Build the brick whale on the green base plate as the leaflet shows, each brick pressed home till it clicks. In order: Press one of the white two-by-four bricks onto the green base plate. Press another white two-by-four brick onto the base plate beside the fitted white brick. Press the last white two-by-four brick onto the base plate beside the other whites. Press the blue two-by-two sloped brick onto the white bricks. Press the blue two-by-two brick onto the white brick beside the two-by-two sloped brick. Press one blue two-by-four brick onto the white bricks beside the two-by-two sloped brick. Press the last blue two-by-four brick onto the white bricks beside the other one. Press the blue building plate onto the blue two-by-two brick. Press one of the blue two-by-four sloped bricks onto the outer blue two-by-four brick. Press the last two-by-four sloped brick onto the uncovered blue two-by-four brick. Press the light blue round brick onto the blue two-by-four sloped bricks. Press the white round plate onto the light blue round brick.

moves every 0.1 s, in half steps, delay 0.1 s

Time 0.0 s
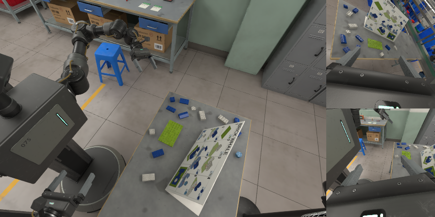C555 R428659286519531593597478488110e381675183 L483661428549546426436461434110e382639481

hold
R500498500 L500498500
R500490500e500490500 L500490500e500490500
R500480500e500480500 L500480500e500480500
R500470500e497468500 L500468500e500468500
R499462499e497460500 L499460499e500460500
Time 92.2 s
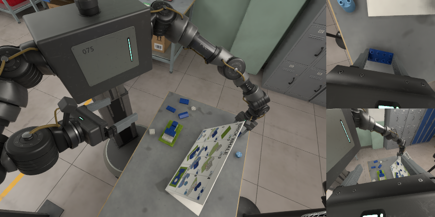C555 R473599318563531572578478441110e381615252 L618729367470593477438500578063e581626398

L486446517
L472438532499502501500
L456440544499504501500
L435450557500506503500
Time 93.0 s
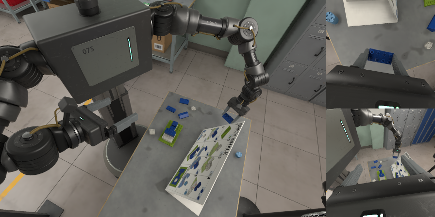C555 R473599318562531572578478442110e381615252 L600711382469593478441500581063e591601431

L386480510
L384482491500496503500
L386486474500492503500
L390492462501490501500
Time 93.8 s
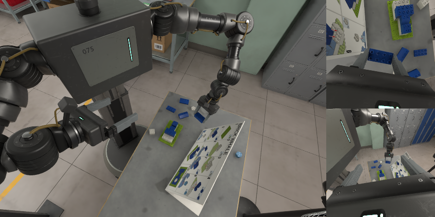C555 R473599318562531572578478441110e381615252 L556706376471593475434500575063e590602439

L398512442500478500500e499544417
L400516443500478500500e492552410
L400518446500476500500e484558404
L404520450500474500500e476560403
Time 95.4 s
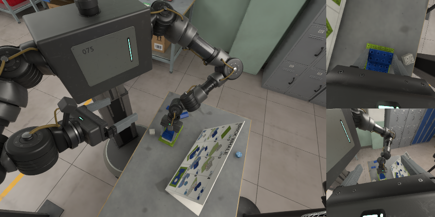C555 R473599318563531572578478441110e381615252 L512720352483593467411500546063e579630400

L503508503
L500508503
hold
hold
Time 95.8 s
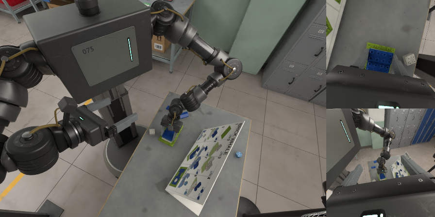C555 R473599318563531572578478441110e381615252 L512722353483593466411500545063e579631401

hold
L499508499
L499516499
L498524496503500500500
L498532496
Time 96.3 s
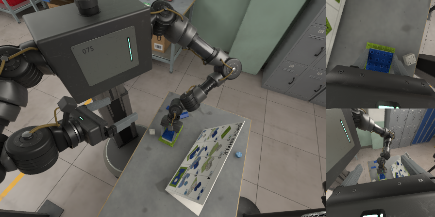C555 R473599319563531572578478442110e381615252 L512722353484593466411501545063e579632401

L498528496
hold
L498518496
L499508499500500500500
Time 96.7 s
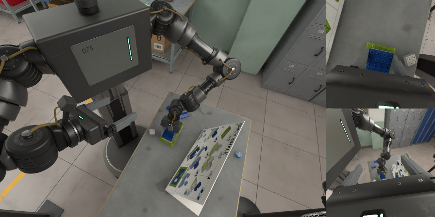C555 R473599319563531572578478442110e381615252 L512723352484593467411500545063e579632401

L499500499
L500492500499500501500
L500490500
hold
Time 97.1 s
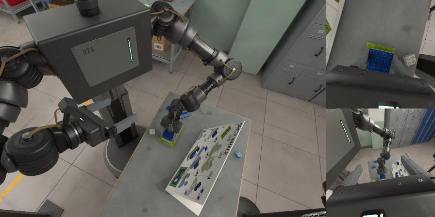C555 R473599318563531572578478441110e381615252 L512722352483593466411500545063e579632401

hold
hold
hold
L500504500
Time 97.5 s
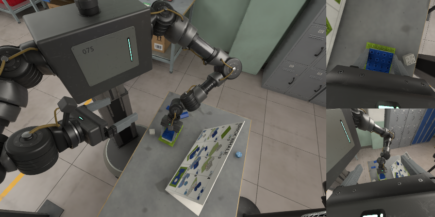C555 R473599318563531572578478441110e381615252 L512721352483592466411500545063e579632402

L500508500500500500510
hold
hold
L500502500
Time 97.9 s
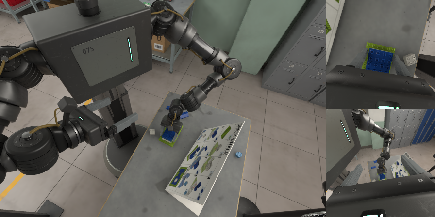C555 R473599318563531572578478441110e381615252 L512722352483592466411500545073e579632402

hold
hold
hold
L499492501
L500482503
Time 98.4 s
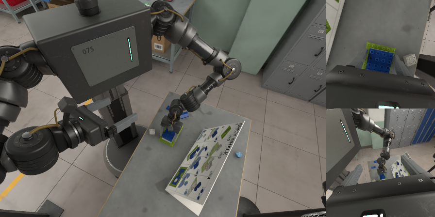C555 R473599318563531572578478441110e381615252 L512723352483592466411500545073e579632402

L503468503
L506460503500502500505
L510466510
L515476517
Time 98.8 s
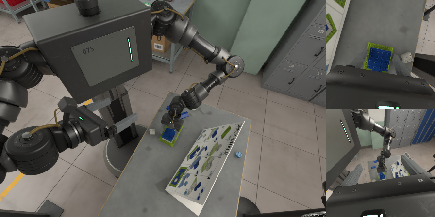C555 R473599318563531572578478441110e381615252 L513716353483592466411500546073e581629402

L518488528499502501500
L519494538e514490555
L520500555499502501500e516490573
L519500567496502502500e511490593
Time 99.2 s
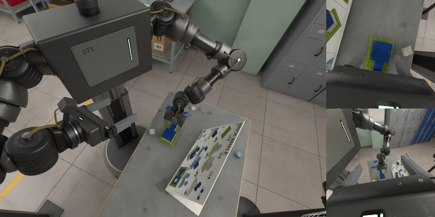C555 R473599318563531572578478441110e381615252 L516714359482592465411500546078e584626409

L515500583496502502500e506492613
L511500596496504502500
L505500607
L501502615497502503500
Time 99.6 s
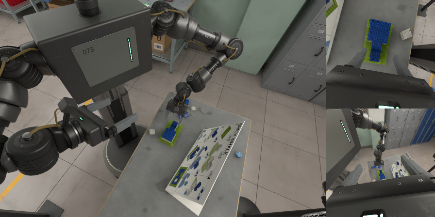C555 R473599318562531572578478441110e381615252 L519714376480591464413500548078e585624430

L497510610497502503500
L494520602
L492530586497502500500
L492536572497502500500
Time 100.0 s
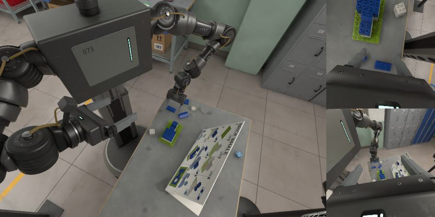C555 R473599318563531572578478442110e381615252 L519716398478590463413500549078e580620454

L494532550
L496522530
L498510514
hold
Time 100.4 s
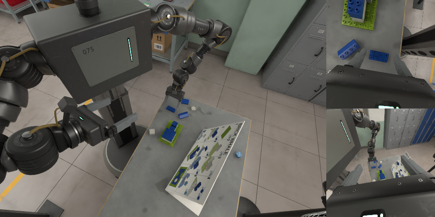C555 R473599318563531572578478441110e381615252 L517722408478590462413500550078e577621461

hold
hold
hold
L503514497500502500500
L506526497e502514480
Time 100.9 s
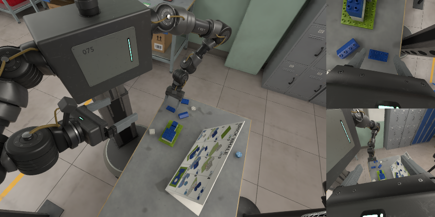C555 R473599318563531572578478441110e381615252 L517722408478590462413500550078e577621461

L503532497
L501528499
L500520500
L501512501
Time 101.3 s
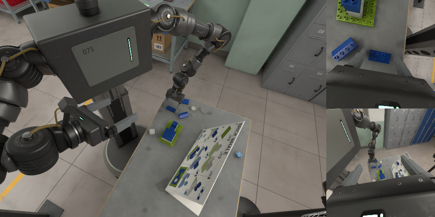C555 R473599318562531572578478441110e381615252 L518728407478590462414500551078e577624457

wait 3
L500500500500500500460
L500500500500500500460
L500500500500500500460
hold
hold
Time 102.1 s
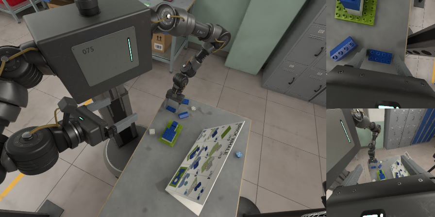C555 R473599318563531572578478441110e381615252 L518729407478590462414500551078e577625457

hold
L500500500500500500460
L500500500500500500490
L499500501500500500490
L499500501500500500490
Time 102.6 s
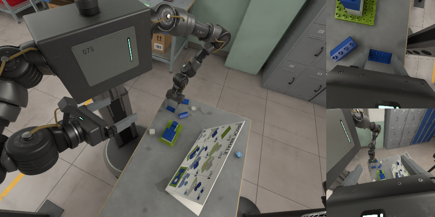C555 R473599318563531572578478441110e381615252 L518729407478590462414500551063e577625457

hold
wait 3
L500492500
L500480497
L502462486
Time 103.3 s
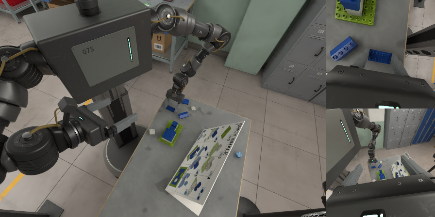C555 R473599318563531572578478441110e381615252 L518728408478590462414500551063e577625457

L505446472500498500500
L507434446
L511432422500496500500
L515442401500494500500
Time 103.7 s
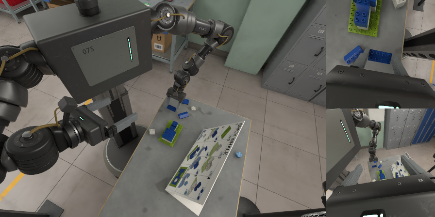C555 R473599318563531572578478441110e381615252 L519717400478590462413500550063e579620458

L516460394501494501500e531500416
L515484401500496500500e526508406
L512502415500496500500
L506518442
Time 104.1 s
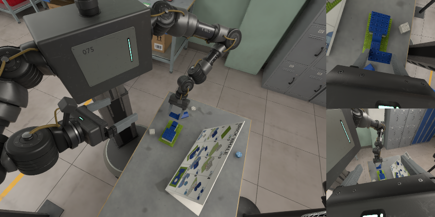C555 R473599318563531572578478441110e381615252 L522710380480590461411500547063e584619444

L503526467
L503526489
L500518497
hold
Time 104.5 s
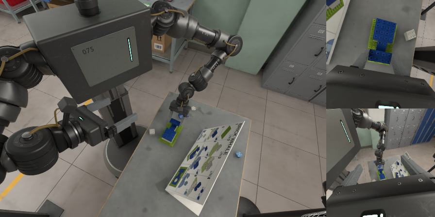C555 R473599318563531572578478441110e381615252 L523715373480590461411500546063e585622435

L500502500
hold
hold
hold
L500504500
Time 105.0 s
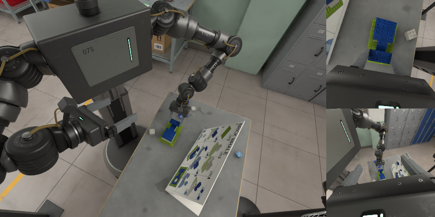C555 R473599318563531572578478441110e381615252 L523716373480590461411500546063e584623435

L500506500501498499500
L499508499
L499506499
L500504500
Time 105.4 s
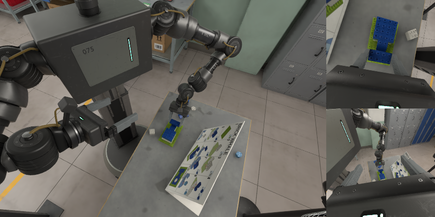C555 R473599318563531572578478441110e381615252 L523717373481590461411500545063e584624434

hold
hold
L500508500
L499514499
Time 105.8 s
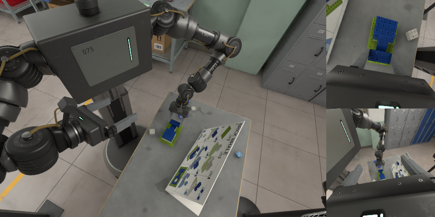C555 R473599318563531572578478441110e381615252 L523717373481590461411500545063e584624434

L499520499501500499500
L499522499
L499524499
L499522499503500500500
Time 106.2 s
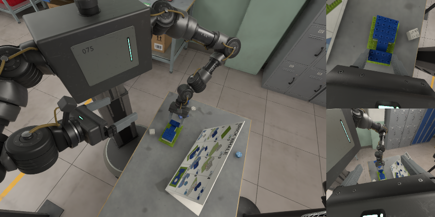C555 R473599319563531572578478442110e381615252 L523718373481590461411501545063e584625434

L499514499
L500504500501500501500
L500496500
L500490503
